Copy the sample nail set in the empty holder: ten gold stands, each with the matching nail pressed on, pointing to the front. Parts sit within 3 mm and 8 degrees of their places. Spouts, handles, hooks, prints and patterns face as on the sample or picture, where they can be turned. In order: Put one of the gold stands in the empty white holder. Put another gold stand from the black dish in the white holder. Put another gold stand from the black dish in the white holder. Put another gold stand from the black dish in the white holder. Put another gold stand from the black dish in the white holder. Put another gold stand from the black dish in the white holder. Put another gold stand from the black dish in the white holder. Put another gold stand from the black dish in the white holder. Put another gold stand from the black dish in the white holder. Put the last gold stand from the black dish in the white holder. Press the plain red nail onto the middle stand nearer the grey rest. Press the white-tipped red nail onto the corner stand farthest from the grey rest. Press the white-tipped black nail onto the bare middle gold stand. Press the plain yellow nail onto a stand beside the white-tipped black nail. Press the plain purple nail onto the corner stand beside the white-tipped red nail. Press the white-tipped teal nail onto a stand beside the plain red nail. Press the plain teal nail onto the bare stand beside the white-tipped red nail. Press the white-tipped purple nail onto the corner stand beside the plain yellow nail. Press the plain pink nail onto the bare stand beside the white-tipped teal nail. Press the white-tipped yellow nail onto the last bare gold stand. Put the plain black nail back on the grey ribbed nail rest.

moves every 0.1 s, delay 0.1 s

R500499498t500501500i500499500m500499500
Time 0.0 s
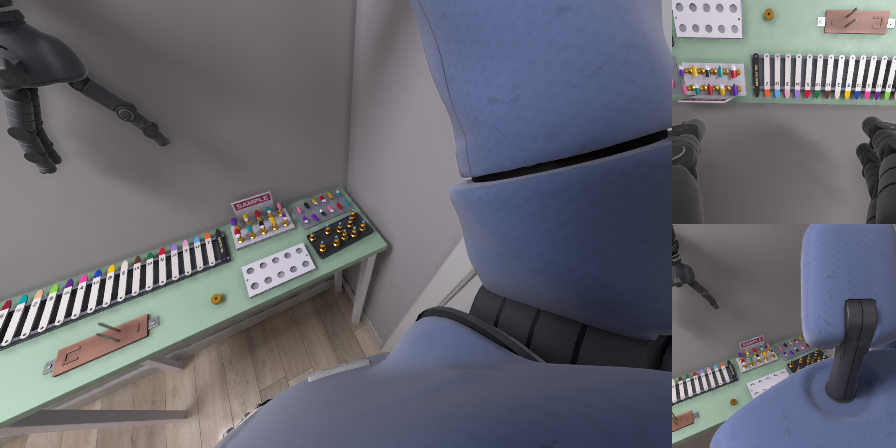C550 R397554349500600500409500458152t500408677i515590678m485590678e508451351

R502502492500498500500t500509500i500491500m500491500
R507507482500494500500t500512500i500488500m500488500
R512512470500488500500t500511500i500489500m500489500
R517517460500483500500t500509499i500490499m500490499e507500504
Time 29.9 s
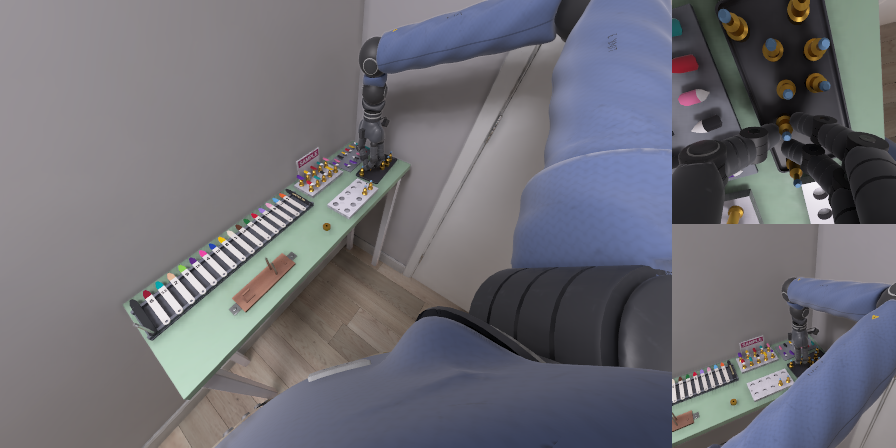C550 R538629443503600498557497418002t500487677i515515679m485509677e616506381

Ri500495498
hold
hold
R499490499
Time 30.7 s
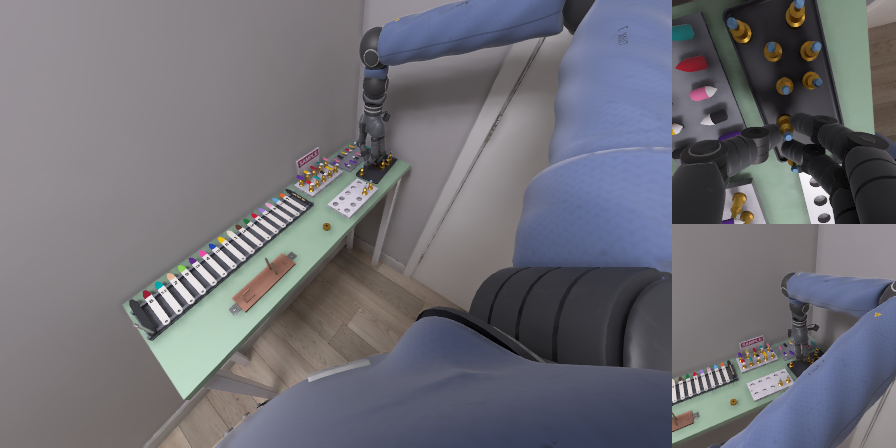C550 R537620442503600499557497418002t500487677i515515679m485508677e618501378

R489486461500500500500e510496493
R487494454e510499494
R487497453e507500496
R487498452e508501496
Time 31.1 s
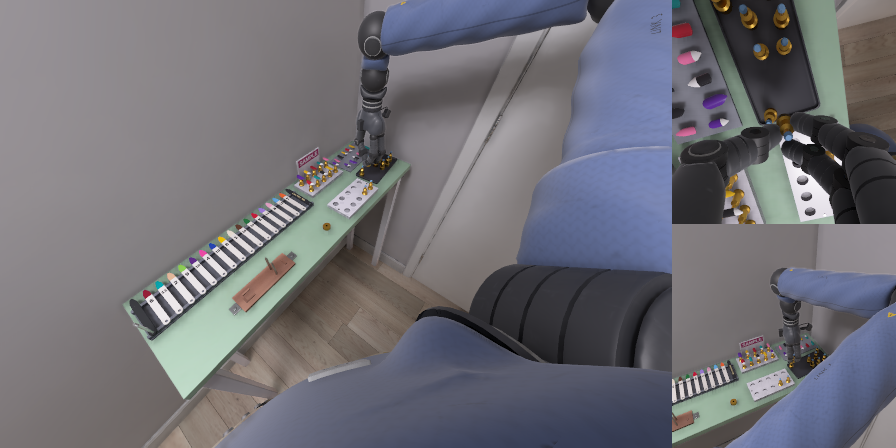C550 R533615426503600500557498418002t500487677i515515679m485508677e622498375

R486499452e505500497
R487501453
R487504455
R490511464
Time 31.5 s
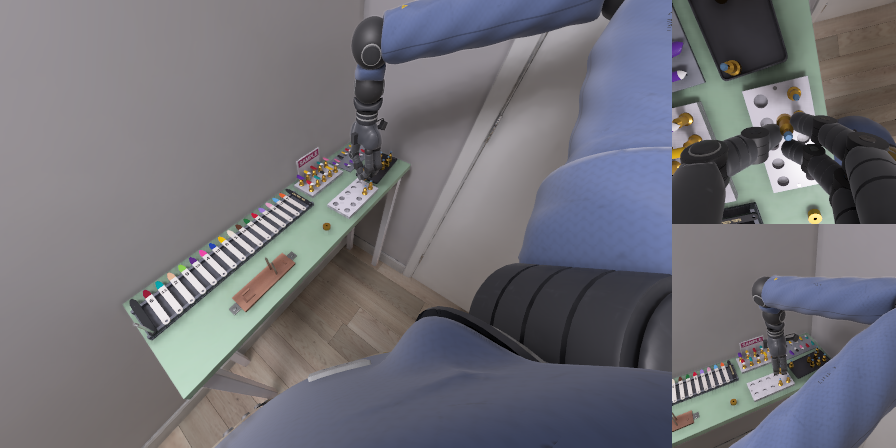C550 R528615406503600500557498418002t500487677i515515679m485508677e624498374

R493517476
R497518488
R499515496
R500507499
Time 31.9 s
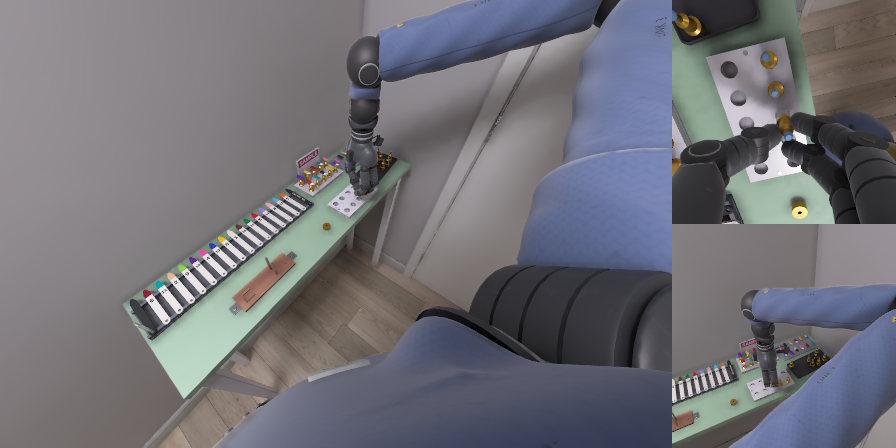C550 R525623397503600499557498418002t500487677i515515679m485508677e623502376

hold
hold
R499498499
hold
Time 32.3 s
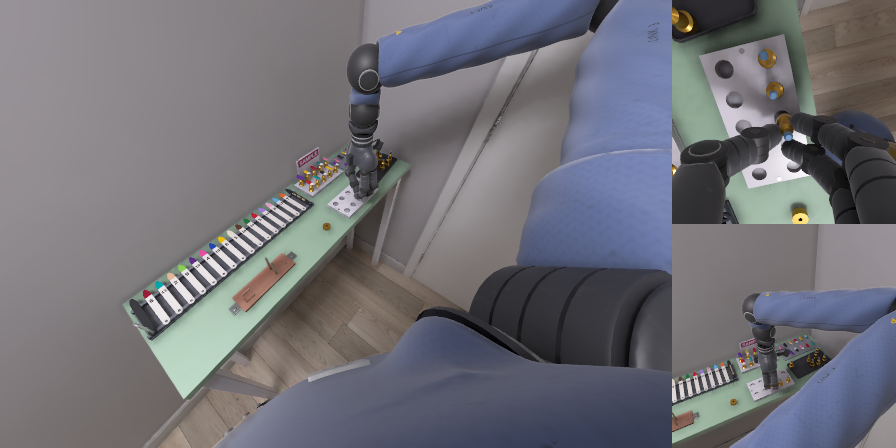C550 R525624397503600499557498418002t500487677i515515679m485508677e623502376

R498501501499500498500
R497503502497500496500e484496508
R497505501
R498505499
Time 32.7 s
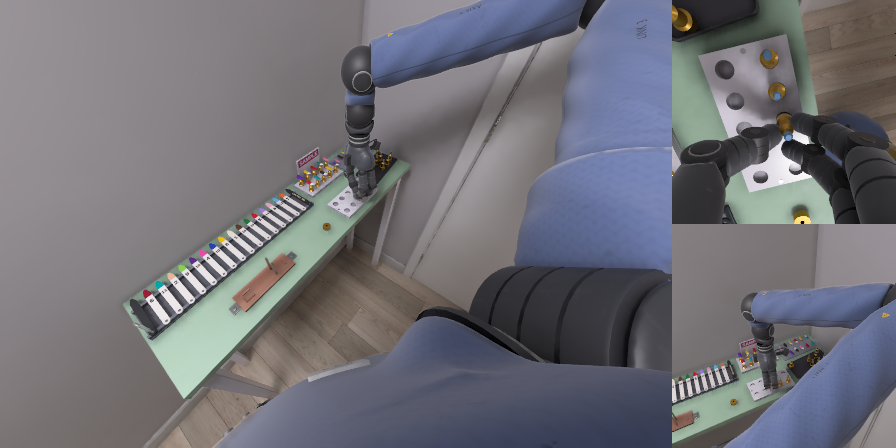C550 R525626398506600496557493418002t500487677i515515679m485508677e618501379

R500504498
R500503498
hold
R499500499
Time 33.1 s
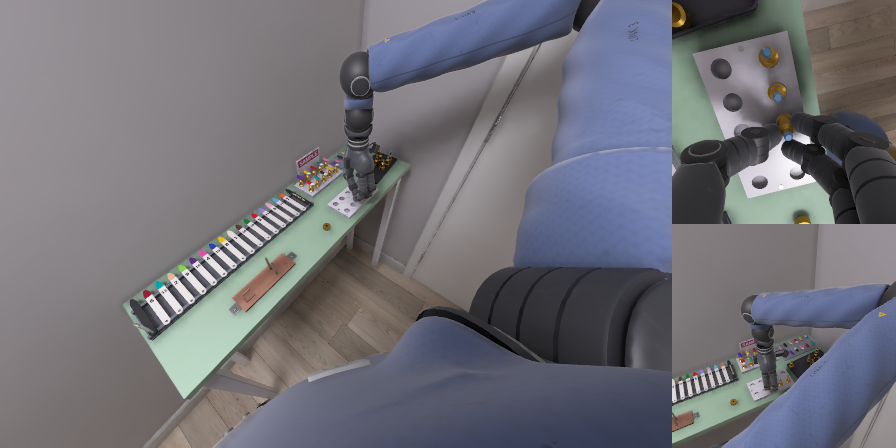C550 R525628398506600496557493418002t500487677i515515679m485508677e617502379

hold
hold
R500499499t500502500
R500501499t500501500i500498500
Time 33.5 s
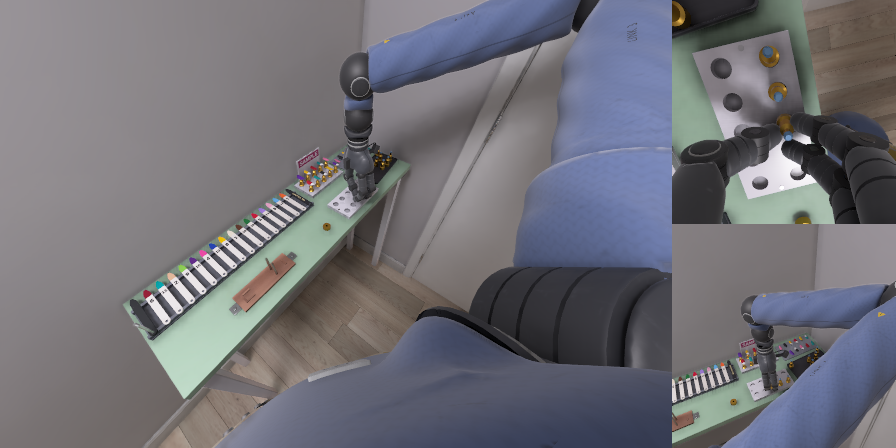C550 R525628398506600496557493418002t500487677i515515679m485508677e618503379

Rt500499500i500501500m500501500
Rt500498499i500502500m500503500
Rt500497499i500504499m500504500
Rt500496500i500504500m500505500
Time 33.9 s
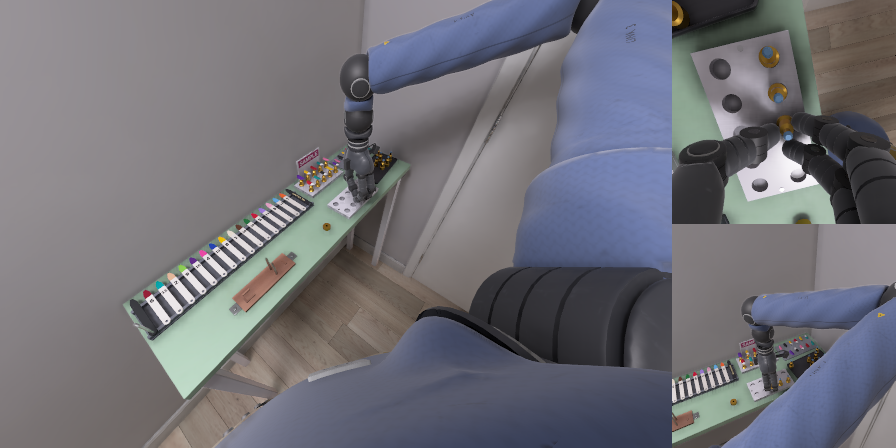C550 R525629398506600496557493418007t500485677i515517679m485510677e618503379

Rt500495500i500504500m500508501
Ri500501500
hold
Ri500499500
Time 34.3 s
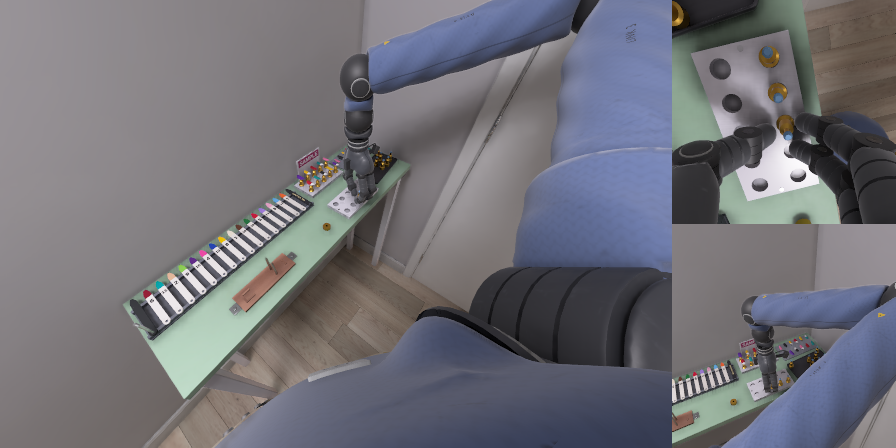C550 R525629398506600496557493418017t500480677i515520679m485518678e618503379

Rm500501500
hold
R499497499
R499489499
R500480500500501500500
R504474509500504500500e508490492
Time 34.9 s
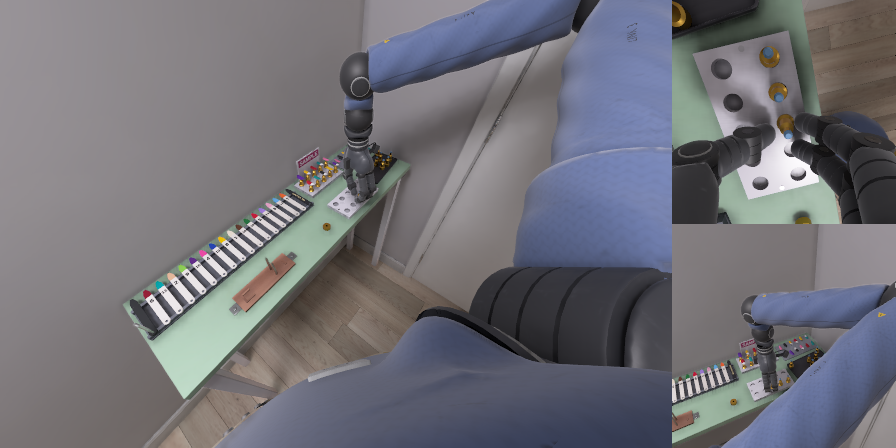C550 R525626398506600496557493418017t500480677i515520679m485518678e619501378

R509474521500509500500
R514481534501516500500
R518490545501521500500
R520496550501523501500
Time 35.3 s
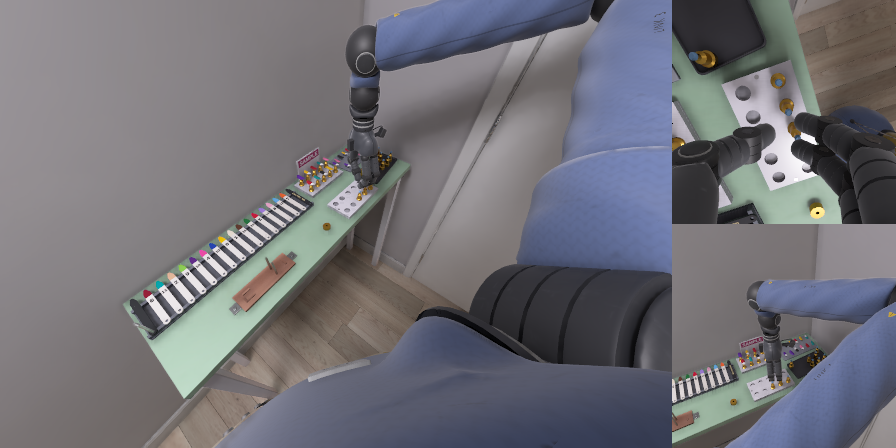C550 R531617413504600495537494407017t500480677i515520679m485519678e622500376

R519497549502523500500e503506501
R520496549502523500500e499504502
R519496548502523500500e497506504
R519499546502523500500e495508506
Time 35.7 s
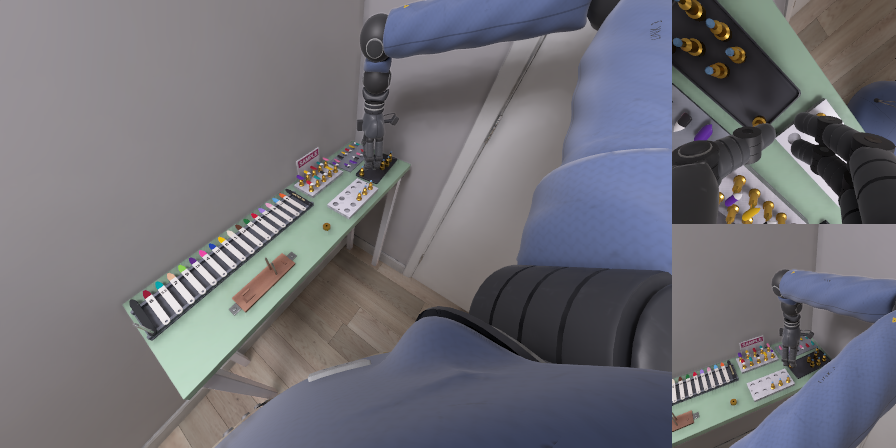C550 R539616435501600495503495400017t500480677i515520679m485519678e623502376

R517501543502522499500
R513505531502518499500
R508508519502513499500
R503505508502506500500
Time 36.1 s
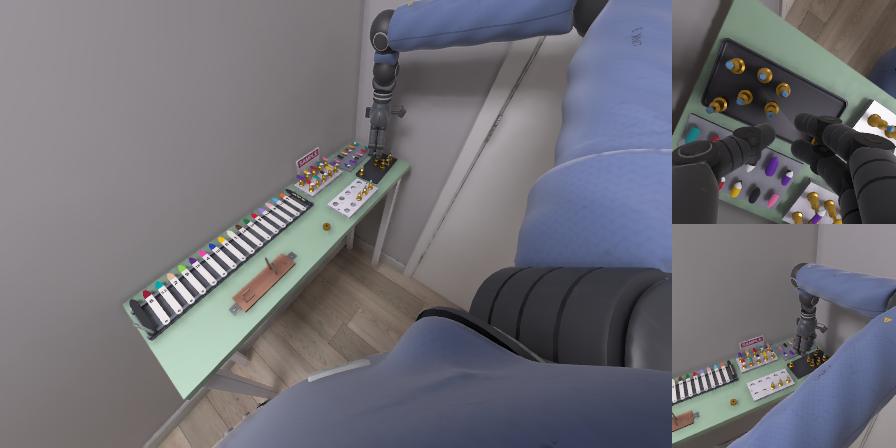C550 R545618449501600496477496403017t500480677i515520679m485519678e620505378

R500500501
hold
hold
R499507498
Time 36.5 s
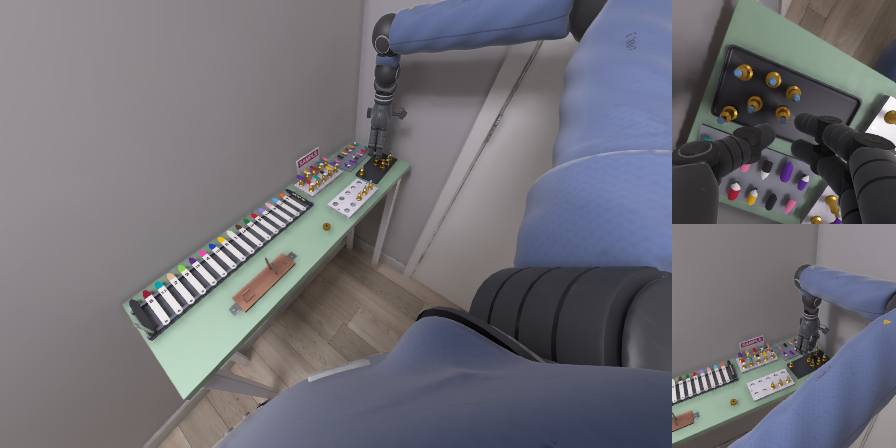C550 R545619450500600497474497403017t500480677i515520679m485519678e621506379

R499515498
R500519499
R500517499
R500513498
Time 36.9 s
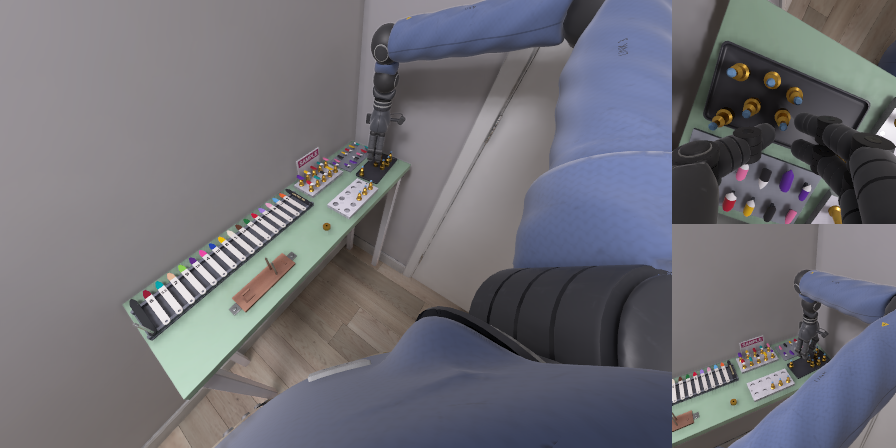C550 R545626450501600497474497403017t500480677i515520679m485519678e620510380

R499507498e496503503
R499501499
hold
R500498499
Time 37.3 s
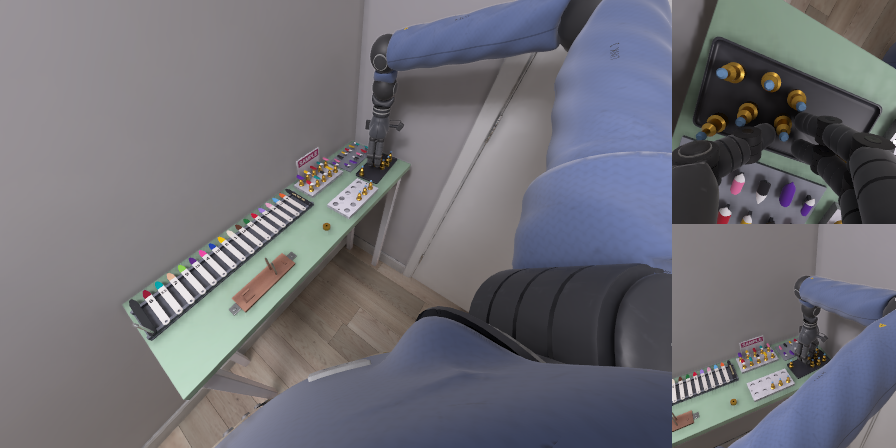C550 R545629450501600497474497403017t500480677i515520679m485519678e620510380

hold
Rt500504500i500495500m500495500
Rt500505500i500494500
Rt500505500i500494500m500494500
Rt500505500i500493499m500494500
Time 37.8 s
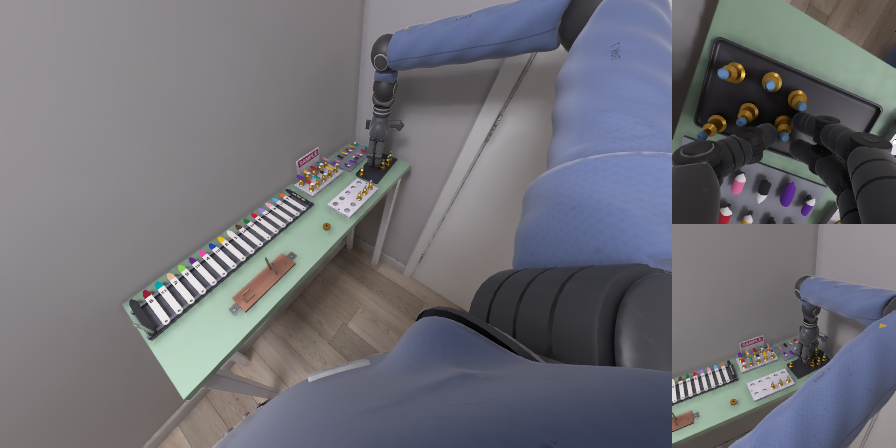C550 R545629450500600497474497403009t500483677i515515679m485515678e620510380

Rt500501500i500498499m500494500
Rm500494500
Rt500503499i500496499m500499499
Rt500505498i500495498m500500498
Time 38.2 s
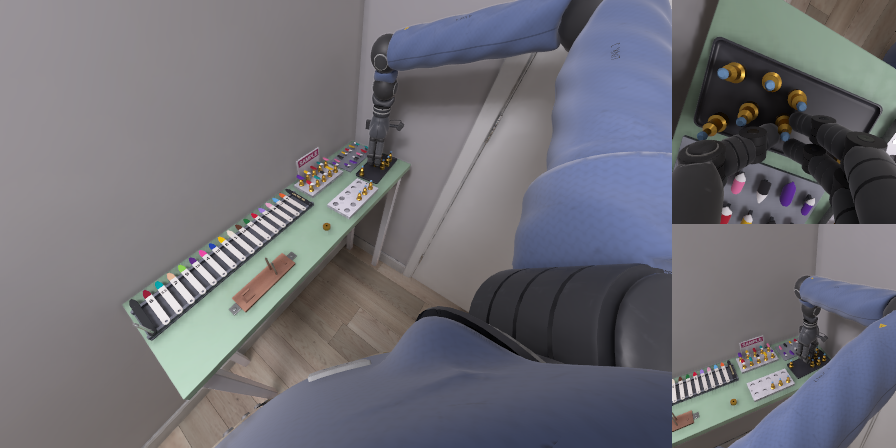C550 R545629450500600497474497403005t500484677i515514679m485508678e620510380

Rm500500499
Ri500495498
hold
hold
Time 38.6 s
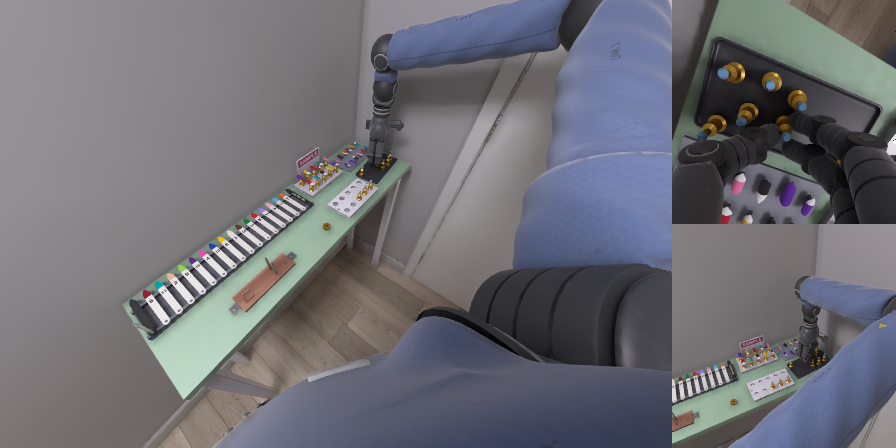C550 R545629450500600497474497403003t500486677i515514679m485508677e620510380

R499489498
R499480497
R497472492
R493470484
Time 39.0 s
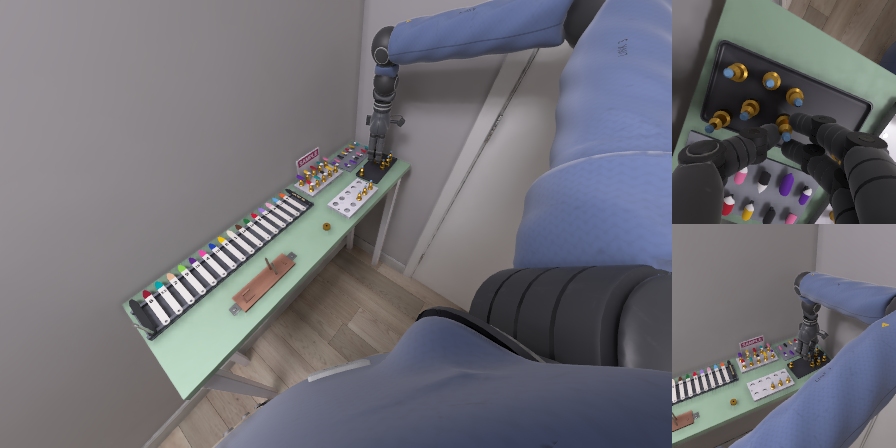C550 R545621448500600498474498403003t500486677i515514679m485508677e621507378

R486476470
R481487459e505494495
R479494454e505496496
R479497452e504499497
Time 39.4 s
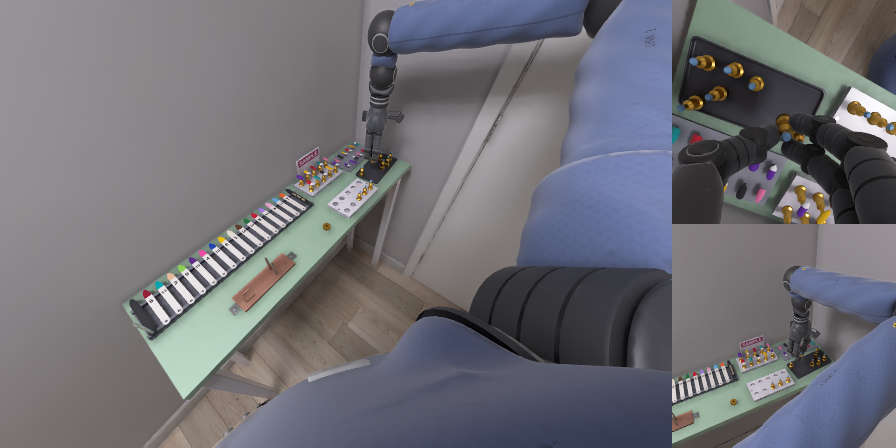C550 R538616433501600498474498403003t500486677i515514679m485508677e625504376

R479498452
R479498452
R479498453
R478499452e496498502
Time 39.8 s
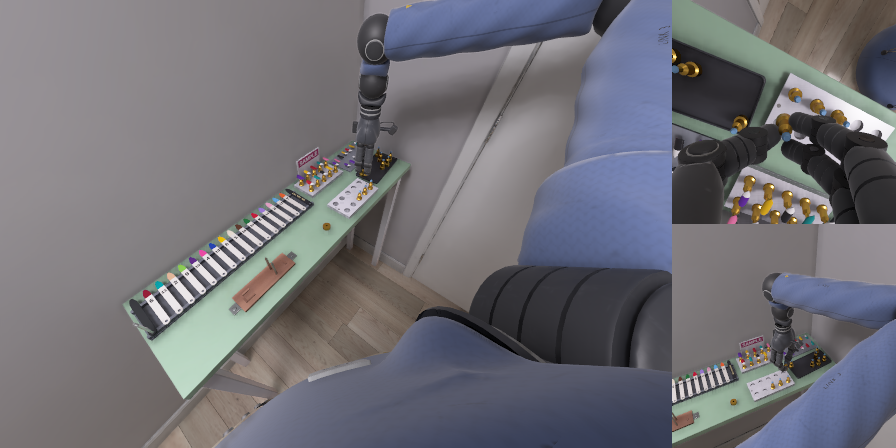C550 R529615413501600498474499403003t500486677i515514679m485508677e626503375

R478500452e492497503
R479502454e492499504
R484510463e493504505
R489517476
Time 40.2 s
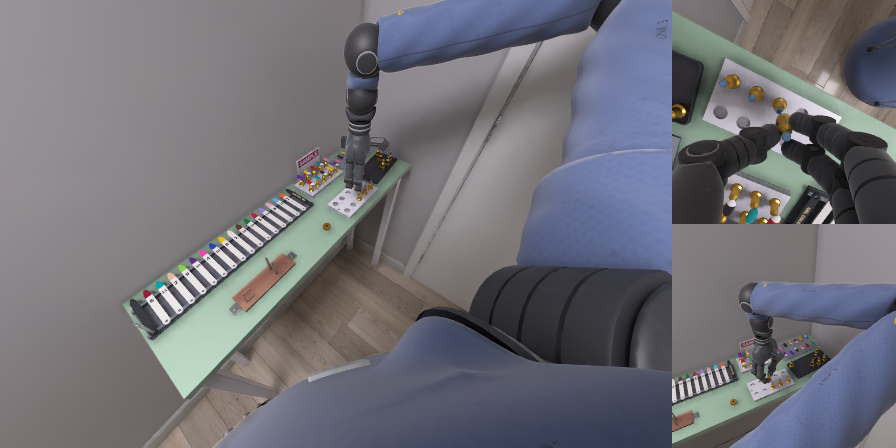C550 R521618395501600498474499403003t500486677i515514679m485508677e622502377

R494519488
R498515495
R499507498
hold
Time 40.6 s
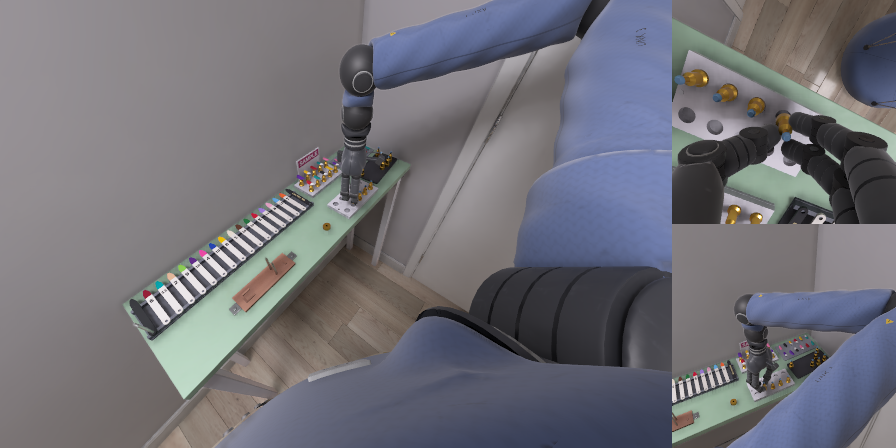C550 R519624391500600497474497403003t500486677i515514679m485508677e620505378

hold
R500499499
hold
hold
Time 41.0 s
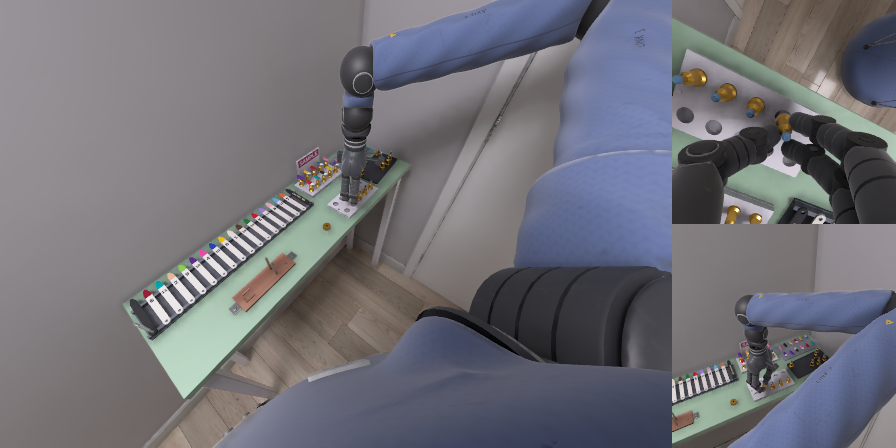C550 R519624392500600497474497403003t500486677i515514679m485508677e621505379

hold
R500499499
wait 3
R499500500
R500503501499500501500
R500504500
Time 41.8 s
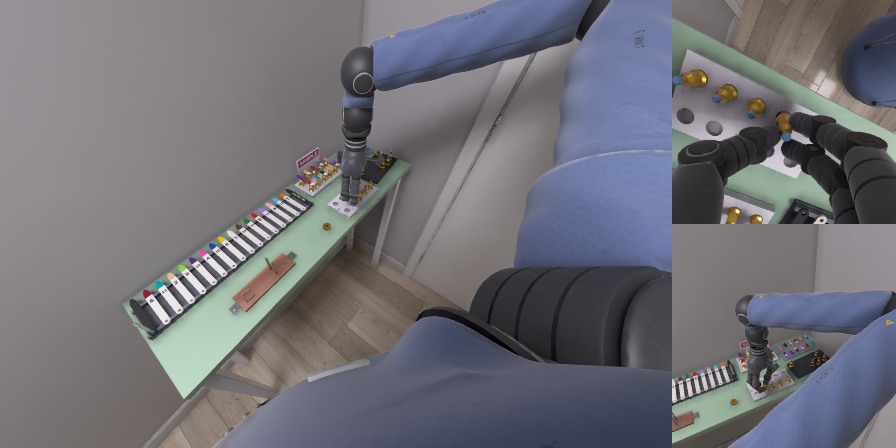C550 R519625392500600497475497403003t500486677i515514679m485508677e621506379

R500505499
R499504498
R499503498
hold
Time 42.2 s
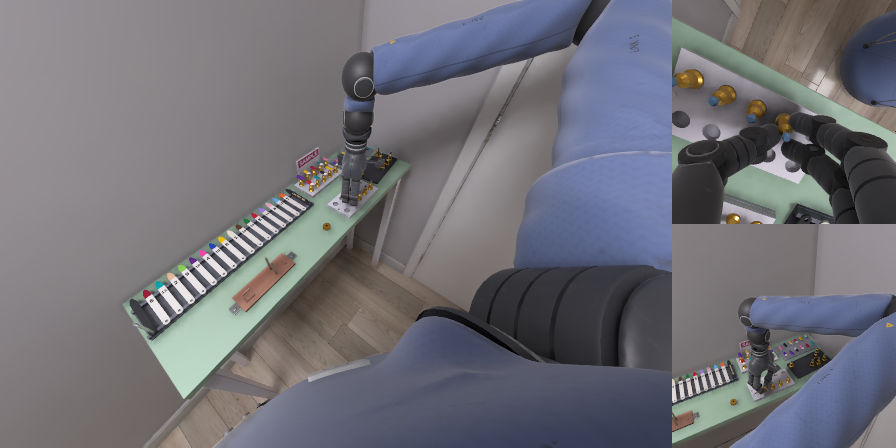C550 R519627392499600496474496403003t500486676i515514679m485508677e621507379

hold
R500500499
hold
hold
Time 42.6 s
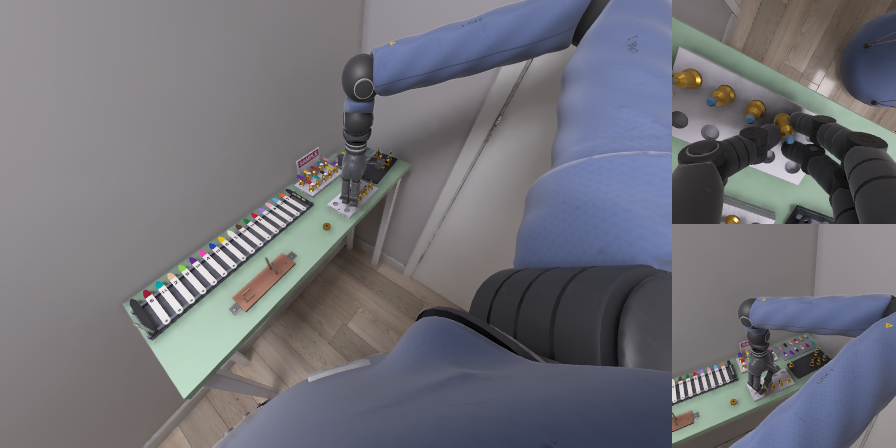C550 R520628392499600496474496403003t500486676i515514679m485508677e621508379

R498498497
hold
R499498499497500503500
R501498500494500506500
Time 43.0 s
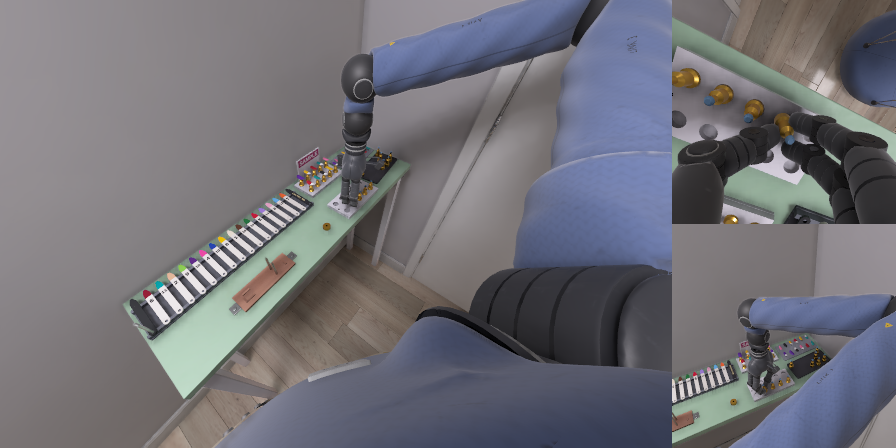C550 R519628392498600494475494403003t500486676i515514679m485508677e623508379

R503499501493500508500
R502500502493500508500e521512491
R500500501495500505500
R499500499
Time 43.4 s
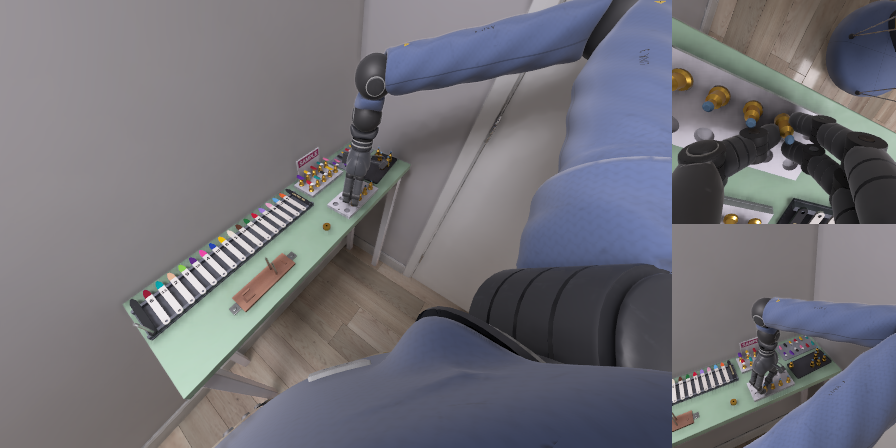C550 R519628392488598485476482405003t500486676i515514679m485508677e629513376

hold
hold
hold
Rt500502500i500497499
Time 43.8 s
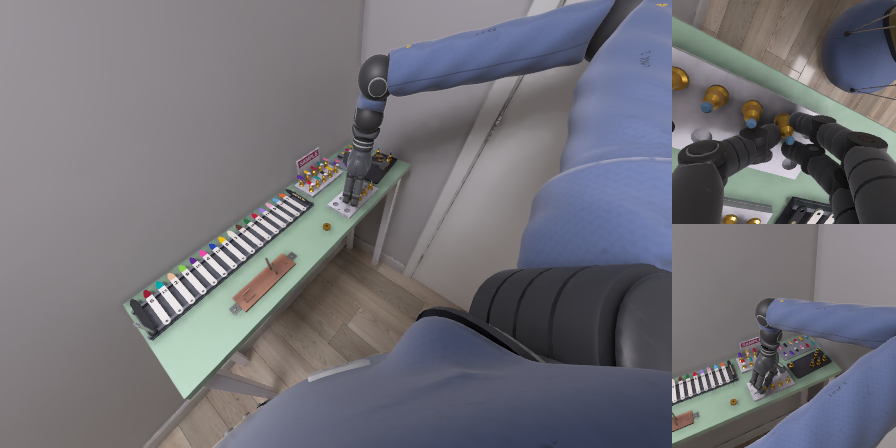C550 R520629392488598484476482405003t500486676i515514679m485508677e630513376

Rt500501500i500499500
Rt500499500i500502500m500502500
Rt500497499i500503500m500503500
Rt500496499i500504499m500505500
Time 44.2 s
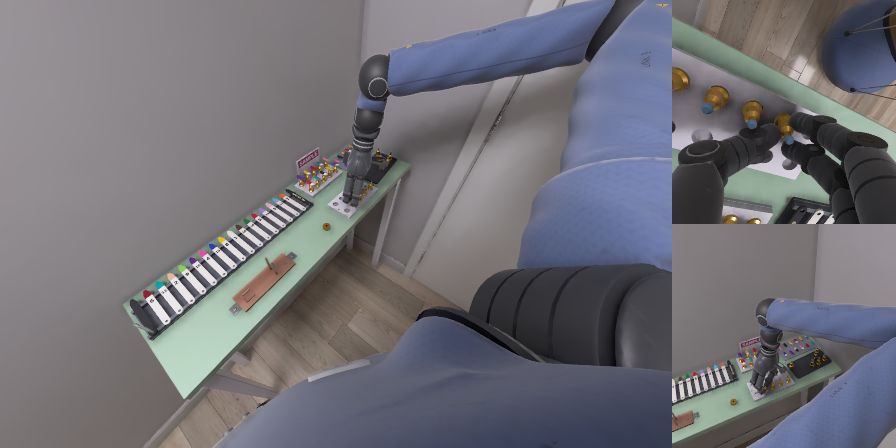C550 R520629392488598484476482405005t500485677i515516679m485509677e630513376

Rt500494500i500505500m500508501
Rt500497501i500503500m500508501
Ri500501500
hold
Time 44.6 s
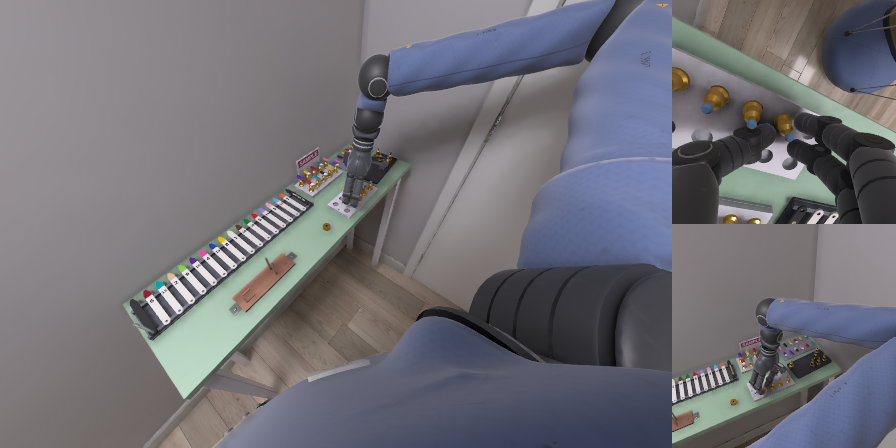C550 R520629392488598484476482405016t500480677i515520679m485517678e630513376

Rt500499500
Rm500501500
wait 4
Rt500499500
hold
hold
R500489499
R500480501
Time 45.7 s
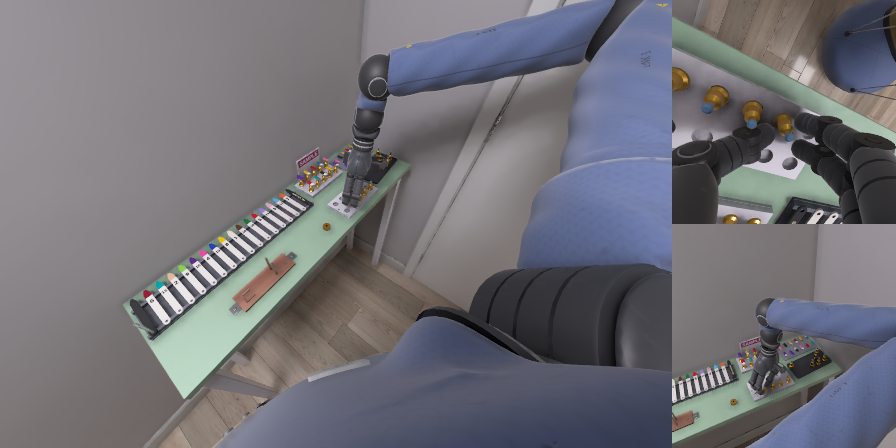C550 R520628392488598484476482405018t500479677i515520678m485519678e630512375

R501474509501500499500
R504472520502500498500
R507480534503500497500t500501500e491488501
R510490545504500496500e485490505
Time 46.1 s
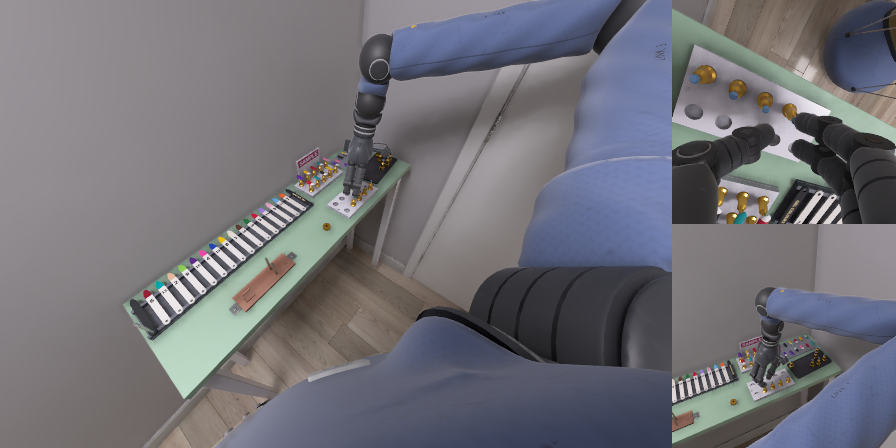C550 R521618399489599487475484404018t500479677i515520678m485519678e629508374

R511495550504500495500e482492508
R512497549505500495500e483493508
R511499547506500495500e483495508
R510501543505501495500e482497509
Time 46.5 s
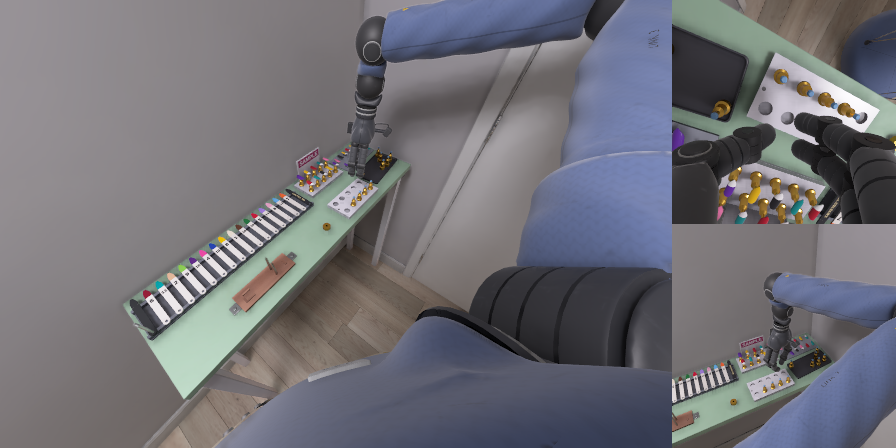C550 R527616424496600493475492404017t500480676i515520678m485519678e622504377

R508505532504501496500
R504508520504500497500
R502506509
hold
